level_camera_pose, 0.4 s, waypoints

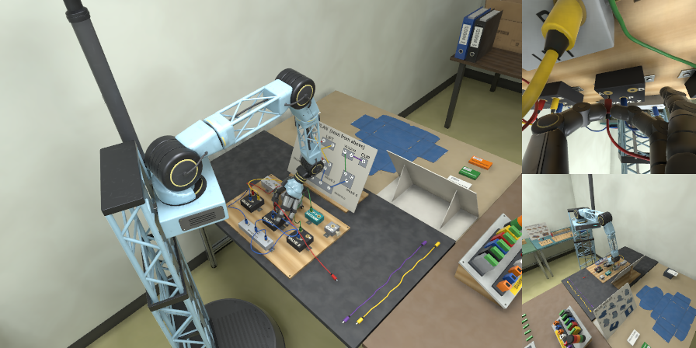R -76 1315 1259, -66 72 -23, 32 0 -95, 5, tips 0 -16 158, 30 94 177, 0 12 161, -30 94 177. Camera 1393, -7 66 75, 99 11 0
R481829565434572477532500405005t500500500i500500500m500500500r500500500

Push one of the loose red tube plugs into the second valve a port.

R481831565434572477532500405000t500507497i500499500m500489494
